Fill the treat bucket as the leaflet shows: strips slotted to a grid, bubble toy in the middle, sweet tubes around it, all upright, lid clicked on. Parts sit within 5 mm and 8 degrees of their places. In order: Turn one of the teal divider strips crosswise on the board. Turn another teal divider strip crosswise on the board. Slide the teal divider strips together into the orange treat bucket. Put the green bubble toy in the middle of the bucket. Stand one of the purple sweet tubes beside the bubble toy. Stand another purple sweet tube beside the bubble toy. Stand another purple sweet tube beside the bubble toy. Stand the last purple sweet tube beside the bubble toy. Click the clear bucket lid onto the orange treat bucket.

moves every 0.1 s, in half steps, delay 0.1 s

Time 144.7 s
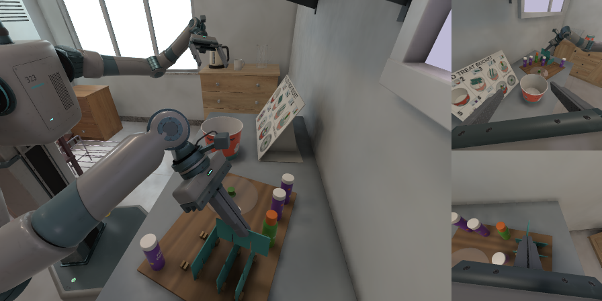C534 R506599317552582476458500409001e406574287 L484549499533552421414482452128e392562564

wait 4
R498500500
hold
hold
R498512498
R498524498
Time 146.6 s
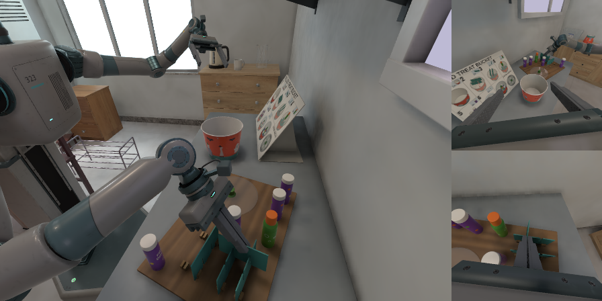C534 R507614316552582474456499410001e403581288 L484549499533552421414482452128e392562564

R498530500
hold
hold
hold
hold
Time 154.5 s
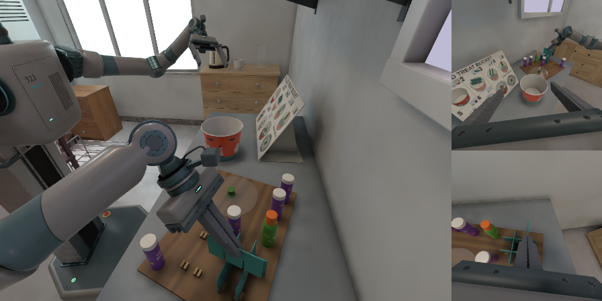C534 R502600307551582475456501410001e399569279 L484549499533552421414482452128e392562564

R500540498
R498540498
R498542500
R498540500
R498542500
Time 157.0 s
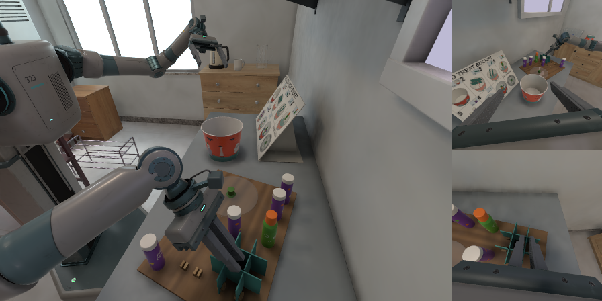C534 R502610307550584479466497406014e397572279 L484549499533552421414482452128e392562564

R503502516488414537500
R501508516488412537508
R498508514488412537500
R498508514488412537508
R498508513488412537500
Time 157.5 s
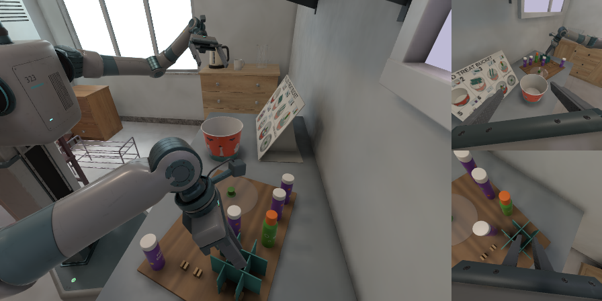C534 R503610310535594496523487403028e403566281 L484549498533552421414482452128e392562564

R498508513488412537508
R495508509488412537500
R495506507487416533517
R495504507491426530500
R497502505492446522500
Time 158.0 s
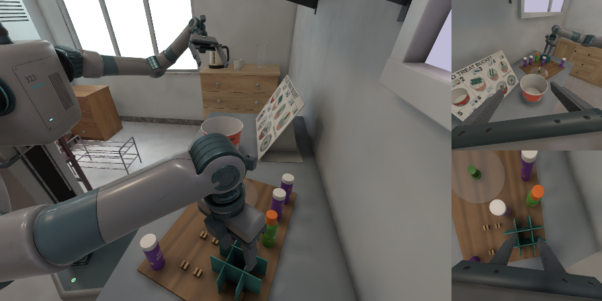C534 R503612312513599502572492431058e414561290 L484549498533552421414482452128e392562564

R496500503494468513500
hold
hold
hold
hold
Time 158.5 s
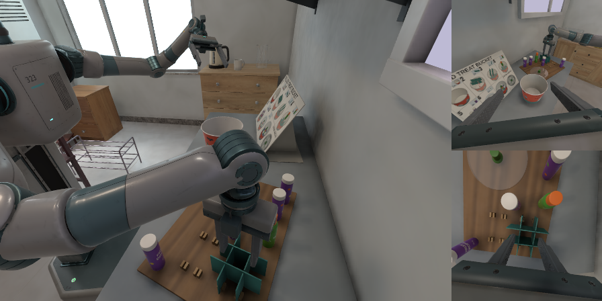C534 R503613312500600500590500456061e420558295 L484549499533552421414482452128e392562564

R498516500
R498534498
R498552498
R498558498
R498558498
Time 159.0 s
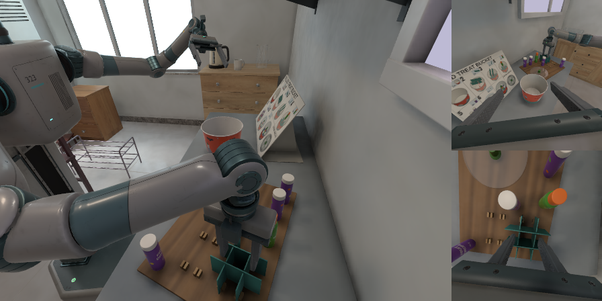C534 R503617312500600500590500456061e419560295 L484549499533552421414482452128e392562564

R496550499
R496534499
hold
hold
hold
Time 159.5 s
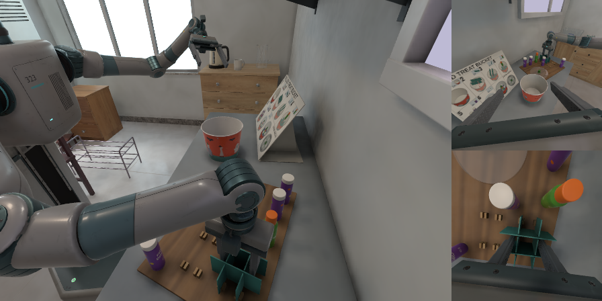C534 R502626312500600500590500456061e419564296 L484549499533552421414482452128e392562564

hold
R498498500500500500480
hold
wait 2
R500482500
R500456500
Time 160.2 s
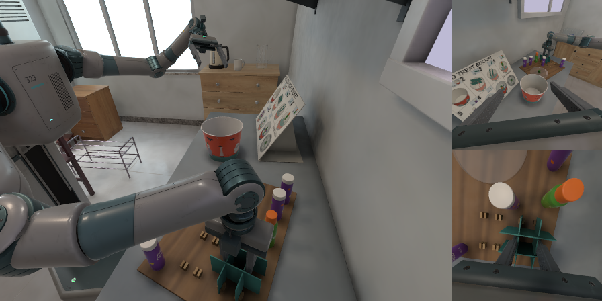C534 R502626312500600500590500456045e419564296 L484549499533552421414482452128e392562564

R500416500500500500506
R498380500
R497356505
R496342513e519420507
R495352539500498500500e520410509
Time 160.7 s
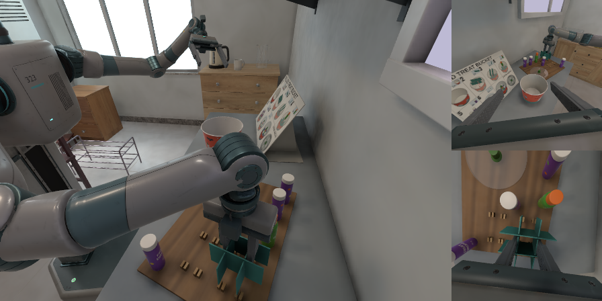C534 R503611312500600500590500455045e420557295 L484549498533552421414482452128e392562564

R491376577500494500500e525406516
R487408616500492500500e529412526
R484434643500490502500e533432539
R482452655502492502500e537444549 Le507500495
R483462659502492502500e541456560
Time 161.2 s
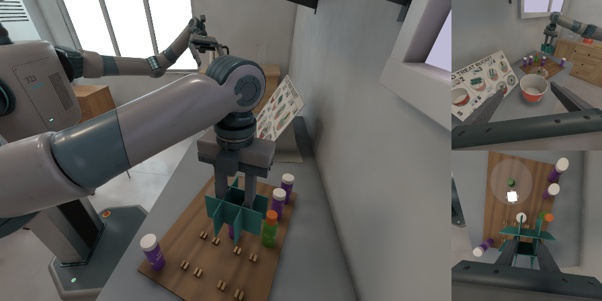C534 R502588328501600499591499459045e424540297 L484549499533552421414482452128e392562564

R483466661502490500500e547464571
R483468663502490500500e548460579
R483472663502490500500e547466585
R483476663502490500500
R481484664502490500500
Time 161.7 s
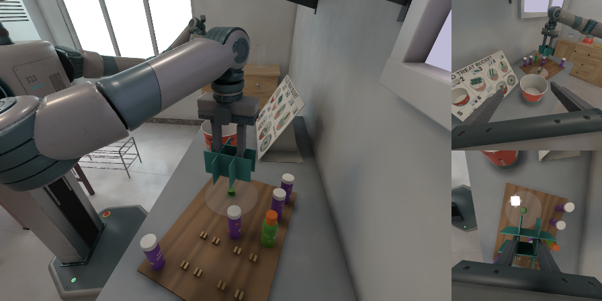C534 R499581360500600499593500465045e432531310 L484549499533552421414482452128e393562564

R481492664500490500500
R484502665500490500500
R484510665500490500500
R483516663502490500500
R483522663502490500500
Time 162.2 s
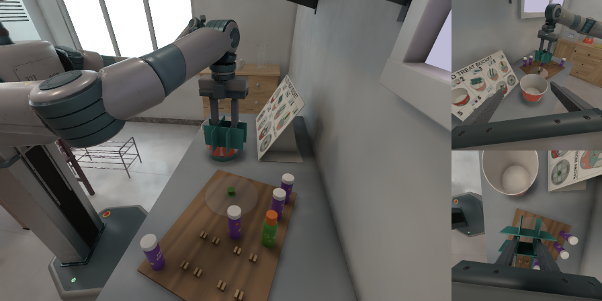C534 R496580392500600499596500471045e441529330 L484549499533552421414482452128e393562564

R483524661502490500500
R483526661502490500500
R482524657502490500500
R483524651502492498500
R486520632500492498500
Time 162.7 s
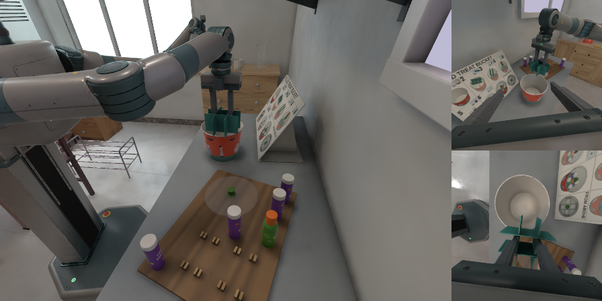C534 R493585425499600500597501478045e445531356 L484549499533552421414482452128e393562564

R488516606
R492510570
R494504538502498500500
hold
hold
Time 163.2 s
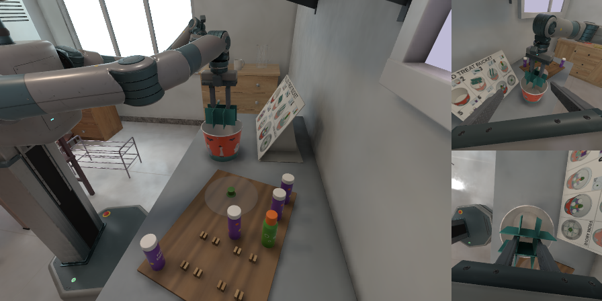C534 R492588446500600499598500481045e445532375 L484549499533552421414482452128e393562564

hold
hold
hold
hold
R497498496
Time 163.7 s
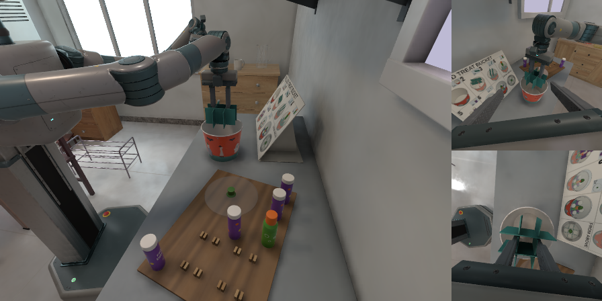C534 R492588446499600500598501481045e445532376 L484549499533552421414482452128e393562564

R497498494
hold
hold
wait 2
R497520496
R497542496
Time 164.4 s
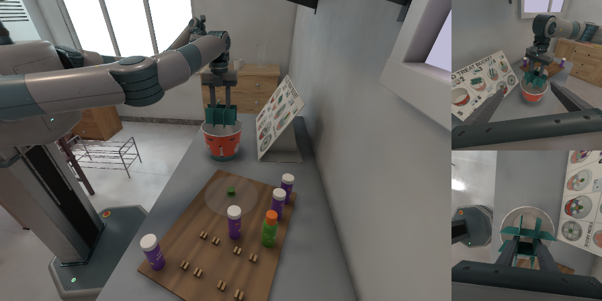C534 R492588446499600500598501481045e445532375 L484549499533552421414482452128e393562564

R497566496
R497578496
R499586496
R497592496
R498590498
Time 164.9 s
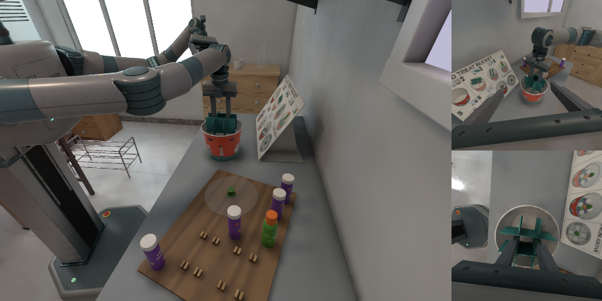C534 R492600446499600500598501481045e445539374 L484549499533552421414482452128e393562564

R498586498
R498572498
R498560498
R498550498
R498548498
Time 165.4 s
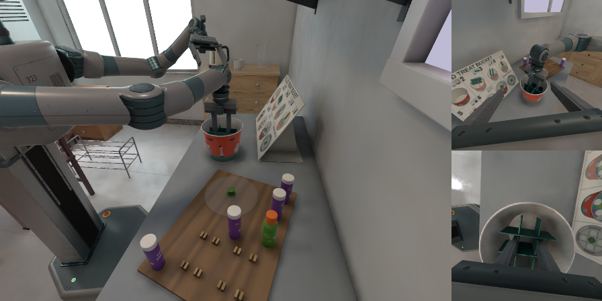C534 R492617446499600500598501481045e444548374 L484549499533552421414482452128e393562564

R497544496
R497542496
R498528498
R498514498
hold
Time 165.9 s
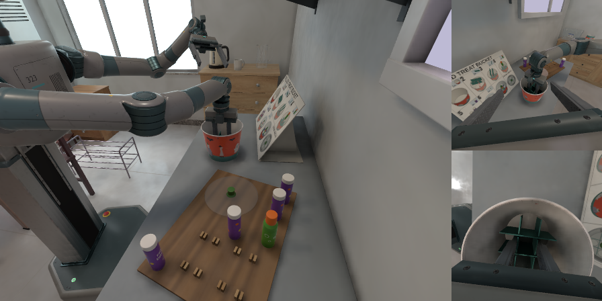C534 R492626446499600500598501481045e444553375 L484549499533552421414482452128e393562564

hold
hold
R498498498500500498510
hold
hold
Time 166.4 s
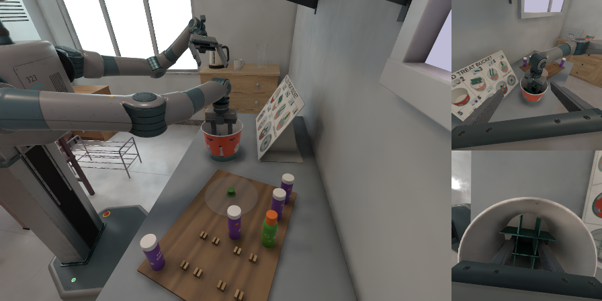C534 R492627446500600500598500481055e444553375 L484549499533552421414482452128e393562564

hold
R497482496
R497454496
R497416496
R499382496
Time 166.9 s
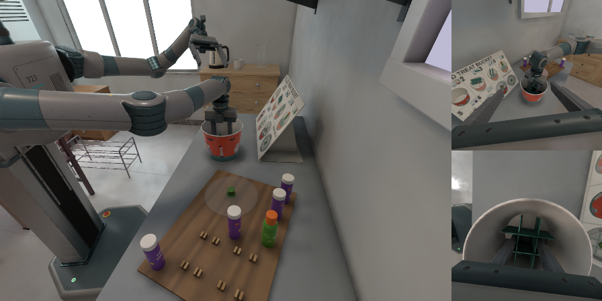C534 R492625446500600500598500481055e444552375 L484549499533552421414482452128e393562564

R503366479504506497500
R510364454507514495500
R522382417512524490500
R531408383516534485500
R539434359519540482497
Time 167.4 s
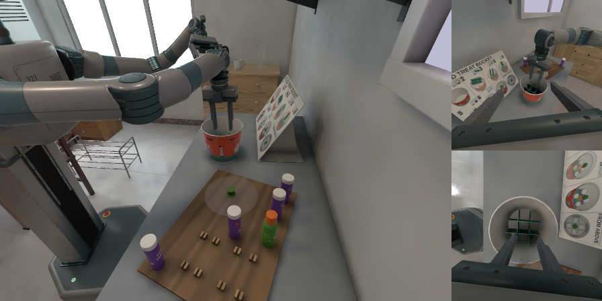C534 R494599438504600504596497474055e446539366 L484549499533552421414482452128e393562564

R543450347521544480500
R544462342523546480500
R544470340523548480500
R544482340523548480496
R545492338521548478500
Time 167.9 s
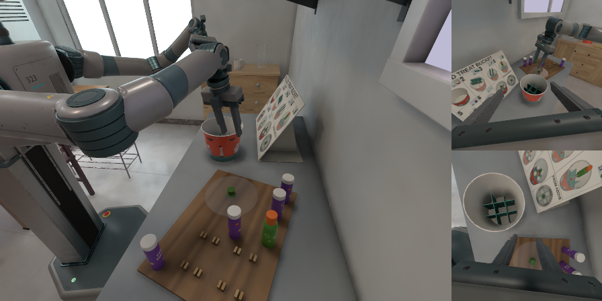C534 R502591411519597513585490448052e442538332 L484549499533552421414482452128e393562564

R545504336521546478500
R547512336521546478500
R547516336523546478500
R545518336523546478500
R545518336521546478500
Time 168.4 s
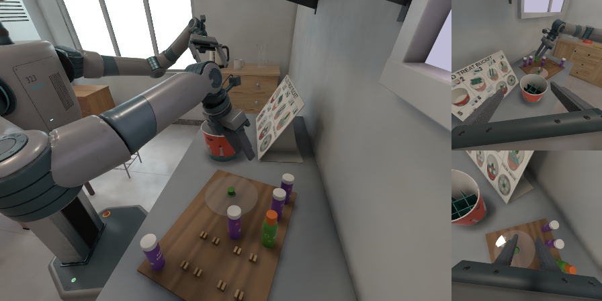C534 R512592376540590518559490420048e429543305 L484549499533552421414482452128e393562564

R545518334521546478500
R543518338521546478500
R542516343521544478500
R537514362517538481500
R529510387513530483500
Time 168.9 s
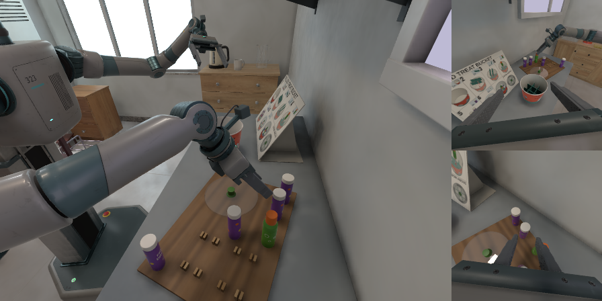C534 R521596344558580515530496405048e414550287 L484549499533552421414482452128e393562564

R519506424508522488500
hold
R503498483
hold
hold
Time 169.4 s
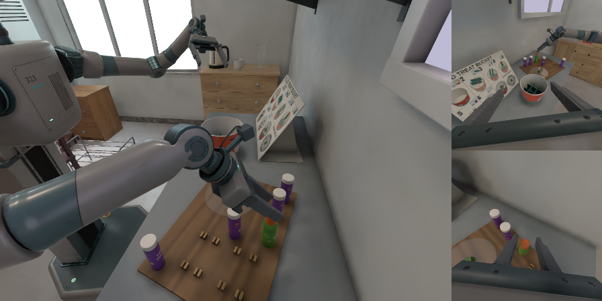C534 R525597332564576512518500402048e408553281 L484549498533552421414482452128e393562564

hold
hold
hold
R498498502
R499498504
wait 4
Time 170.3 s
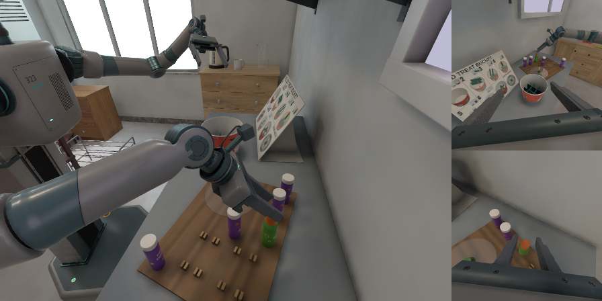C534 R525597332564576511518499402048e408553282 L484549499533552421414482452128e393562564

R498520500e503504504
R498542500
R498560500
R498560500
R498542500
R498522500
